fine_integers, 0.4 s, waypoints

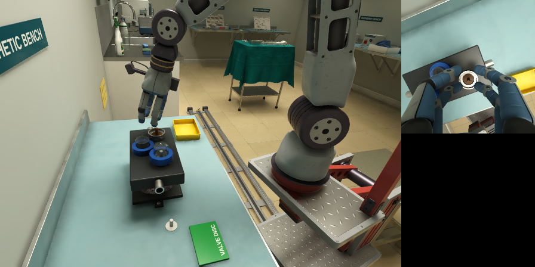R 707 -231 193, 21 -13 -97, -52 -85 1, 23, tips 19 -19 147, 18 19 146, -18 19 146, -18 -19 146. Base. Camera 851 347 490, -41 -76 -51, -89 45 6
70665,-23056,19261,29348,-8224,3638,2255,1873,-1944,14660,1842,1911,14647,-1842,1937,14640,-1842,-1924,14629,0,0,0

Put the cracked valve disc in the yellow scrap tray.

70712,-23062,18768,29353,-8285,3601,1895,1873,-1694,14610,1842,1711,14597,-1842,1737,14590,-1842,-1724,14579,0,0,1
